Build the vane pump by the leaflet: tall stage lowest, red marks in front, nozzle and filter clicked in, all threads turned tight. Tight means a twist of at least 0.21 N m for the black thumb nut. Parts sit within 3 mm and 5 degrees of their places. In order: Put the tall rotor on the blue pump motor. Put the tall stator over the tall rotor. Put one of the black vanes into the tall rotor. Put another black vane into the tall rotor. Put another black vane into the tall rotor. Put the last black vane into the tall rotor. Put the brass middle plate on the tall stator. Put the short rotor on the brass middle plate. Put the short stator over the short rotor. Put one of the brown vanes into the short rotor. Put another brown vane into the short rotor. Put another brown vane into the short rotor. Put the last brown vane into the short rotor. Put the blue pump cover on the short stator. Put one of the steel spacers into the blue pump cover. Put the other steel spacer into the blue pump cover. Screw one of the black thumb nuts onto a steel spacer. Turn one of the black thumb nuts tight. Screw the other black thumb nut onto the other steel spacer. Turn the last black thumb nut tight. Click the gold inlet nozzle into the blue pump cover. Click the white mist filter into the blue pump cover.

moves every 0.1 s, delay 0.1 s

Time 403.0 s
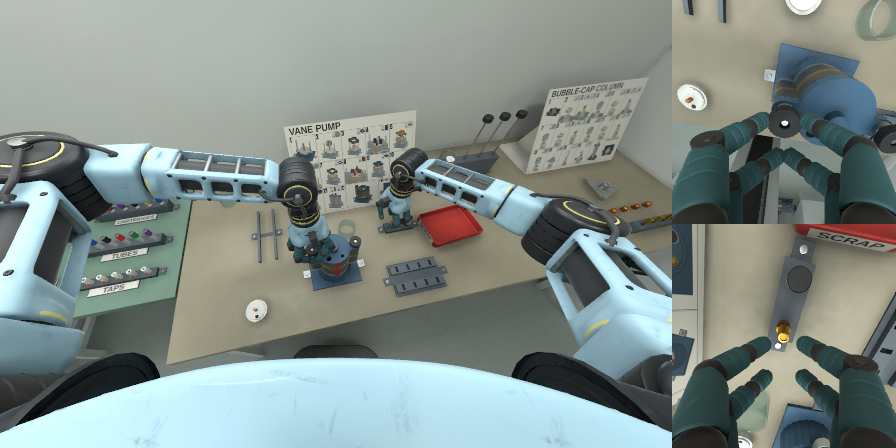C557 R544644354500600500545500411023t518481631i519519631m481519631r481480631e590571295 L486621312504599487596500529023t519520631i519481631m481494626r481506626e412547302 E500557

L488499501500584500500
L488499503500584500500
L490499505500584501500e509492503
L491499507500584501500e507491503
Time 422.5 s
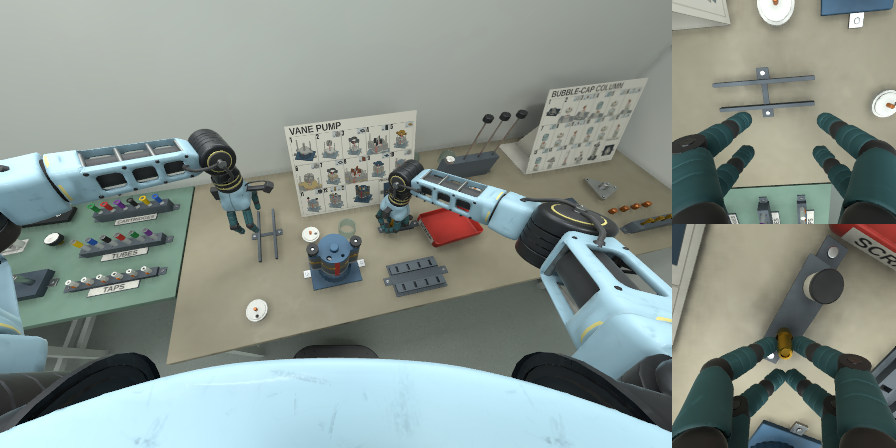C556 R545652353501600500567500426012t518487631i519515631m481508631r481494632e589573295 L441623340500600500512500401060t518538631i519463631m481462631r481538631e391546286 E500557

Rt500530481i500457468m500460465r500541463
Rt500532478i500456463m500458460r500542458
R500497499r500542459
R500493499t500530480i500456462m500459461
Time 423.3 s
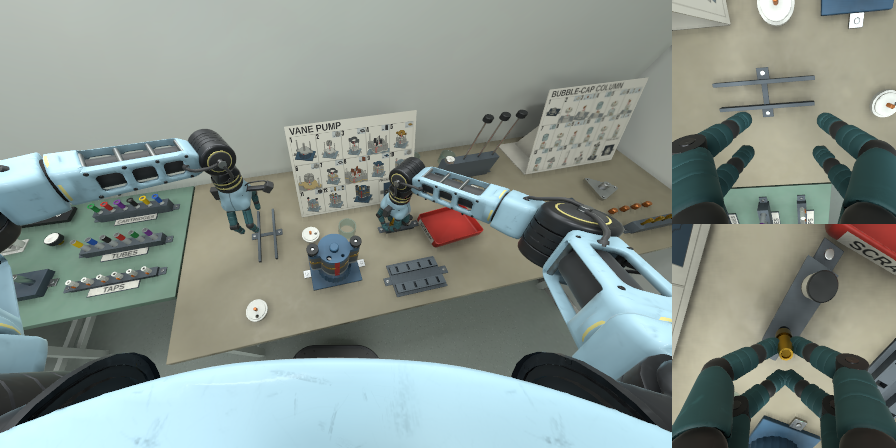C557 R545650353501600500567500426006t518490629i519512630m481505630r481496630e590572295 L441623340500600500512500401060t518538631i519463631m481462631r481538631e391546286 E500557

R486458485500490500500
R478449477500484500500
R471444470500479500500
R467442466500476500500
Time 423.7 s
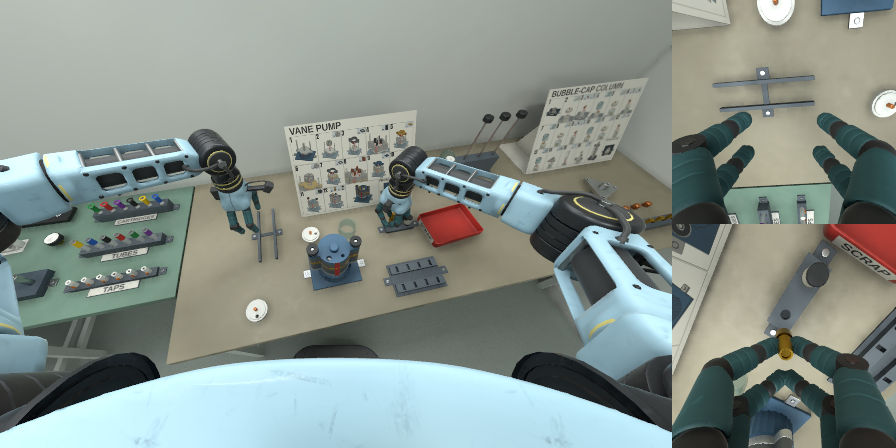C557 R541639350501600500573500431006t518490629i519512630m481505630r481496630e593568295 L441623340500600500512500401060t518538631i519463631m481462631r481538631e391546286 E500557

R466444465500474500500
R466445465499473500500
R465449465499473500500
R463453463499472500500
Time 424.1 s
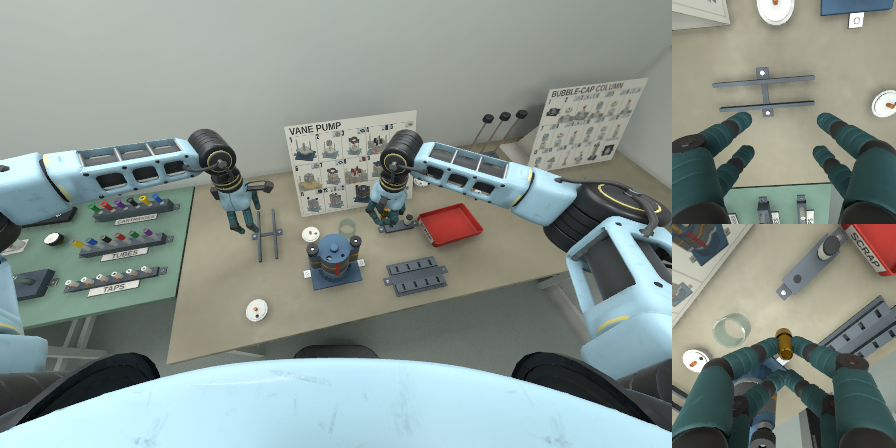C556 R531622340500600501588500452006t518490629i519512630m481505630r481496630e594562296 L441623340500600500512500401060t518538631i519463631m481462631r481538631e391546286 E500557

R460461460499472500500
R457469456499472500500
R453478453499473500500
R450487450499473500500
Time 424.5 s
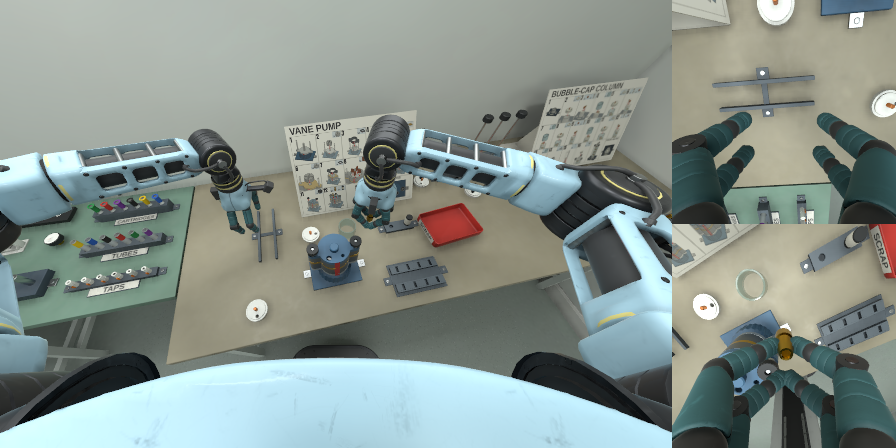C556 R520609329500600501598500479006t518490629i519512630m481505630r481496630e590558300 L441623340500600500512500401060t518538631i519463631m481462631r481538631e391546286 E500557

R450499449500474500500
R451512451500476500500
R460523459500479500500
R472530471500484501500
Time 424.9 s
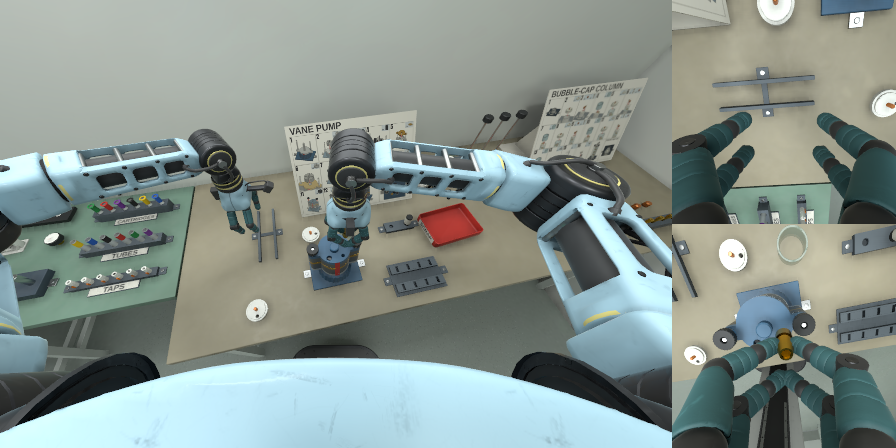C556 R505607315501600501600499506006t518490629i519512630m481505630r481496630e580558304 L441623340500600500512500401060t518538631i519463631m481462631r481538631e391546286 E500557

R485527483499489501500
R494518491
hold
Rt501529481i500456461
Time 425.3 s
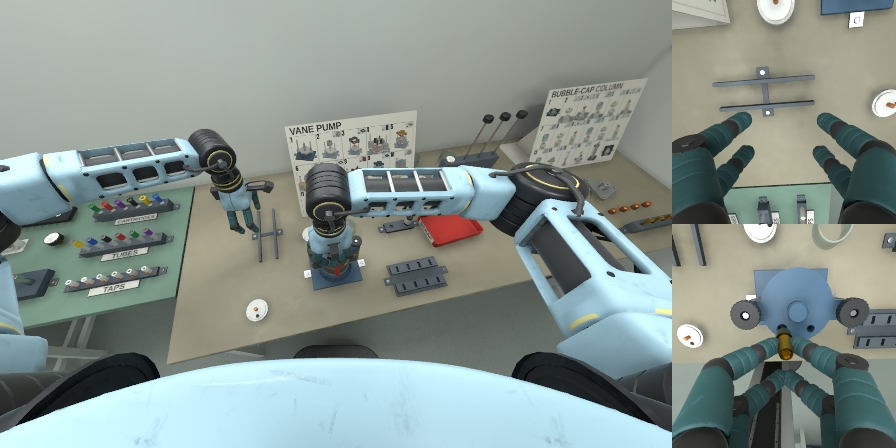C556 R497615308500600501598499520006t518490629i519512630m481505630r481496630e574562305 L441623340500600500512500401060t518538631i519463631m481462631r481538631e391546286 E500557

hold
hold
hold
R500502500500500499500
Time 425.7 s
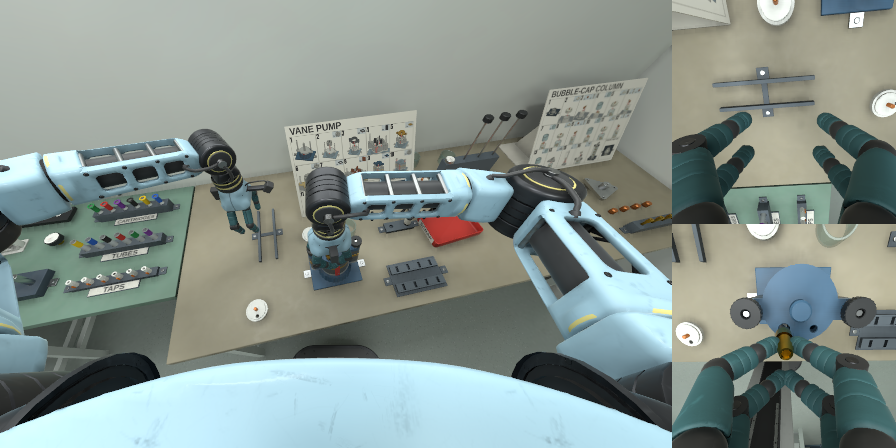C556 R497616308500600500598500521006t519490629i519512630m481505630r481496630e574563305 L441623340500600500512500401060t518538631i519463631m481462631r481538631e391546286 E500557

R500504500500500497500
R500506500
R500507500
R500508500
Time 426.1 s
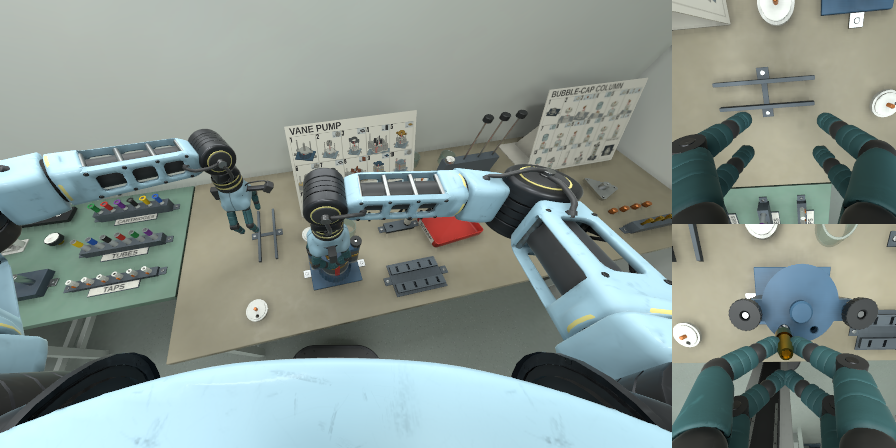C556 R497617308502600500598498521006t519490629i519512630m481505630r481496630e572563305 L441623340500600500512500401060t518538631i519463631m481462631r481538631e391546286 E500557

R501508499
R501509499
R501510499
R500513499
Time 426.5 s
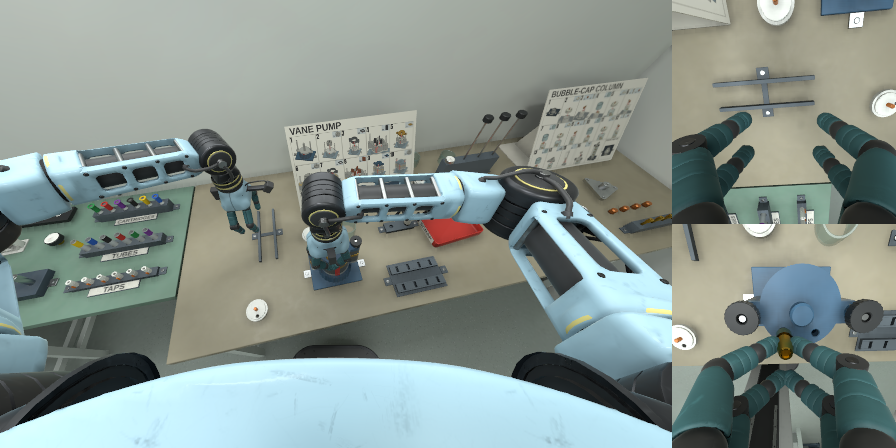C556 R497619308503600500598497521006t519490629i519512630m481505630r481496630e572564305 L441623340500600500512500401060t518538631i519463631m481462631r481538631e391546287 E500557

R500514499
R501516499
R501517499t499529480i500457463
hold
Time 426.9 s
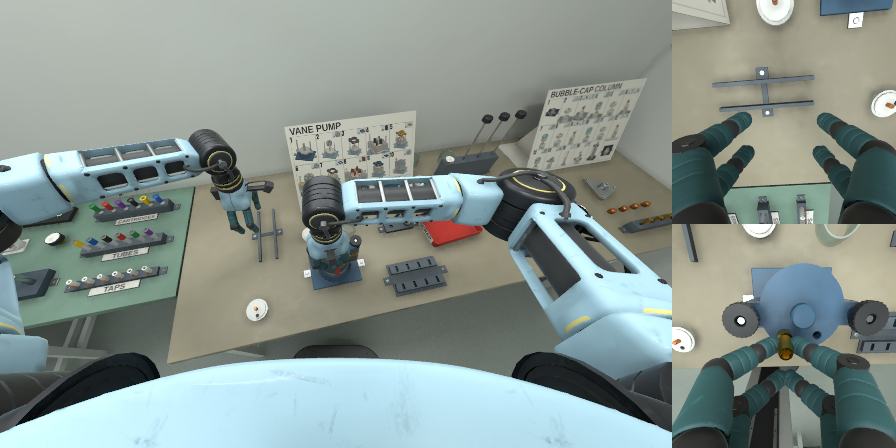C556 R497622309503600501598497521006t519490629i519512630m481505630r481496630e571564305 L441623341500600500512500401060t518538631i519463631m481462631r481538631e391546287 E500557

hold
R501507500
R502502500
R502499500
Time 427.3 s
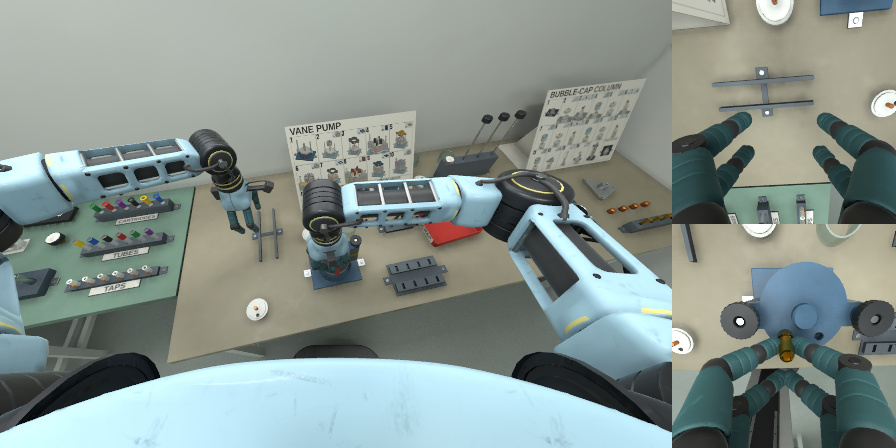C556 R497622309503600502598497521005t519491628i519513630m481505630r481496630e572565306 L441623341500600500512500401060t518538631i519463631m481462631r481538631e391546288 E500557

R501496500
R501495500 L501499499
R501494499
R501495499
